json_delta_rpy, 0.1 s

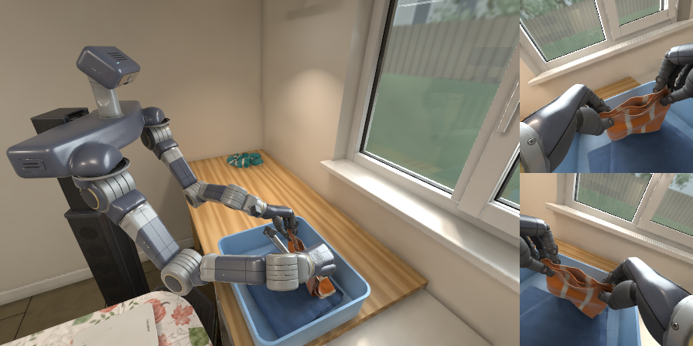R 635 -300 983, 13 44 -89, 90 33 29, 0, tips 15 36 125, 22 52 126, 1 50 126, -13 47 122, -28 49 109. L 595 -183 983, 38 -26 -88, -90 -33 -29, 0, tips 15 -37 125, 21 -51 126, 5 -53 127, -13 -47 122, -27 -49 110. Base. Camera 440 -788 1542, 7 88 -46, 100 -8 0

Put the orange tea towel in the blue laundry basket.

{"right": {"position": {"x": -5.3, "y": -2.3, "z": -6.5}}, "left": {"position": {"x": -4.2, "y": -2.2, "z": -6.7}}}
